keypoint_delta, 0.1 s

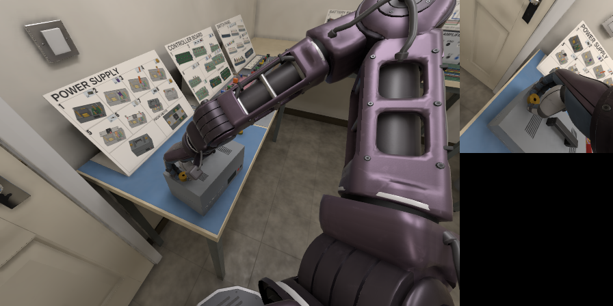R -115 352 263, 1 100 -1, -93 1 38, 16, tips 12 26 104, 20 53 105, 5 55 105, -8 35 47, -18 34 43. Base. Head -31 46. Camera 482, 0 72 70, 100 0 0

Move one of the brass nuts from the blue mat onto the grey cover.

R500499501479501496519501501t504516494i498491497m500490496r500500500l500500500 B500500500
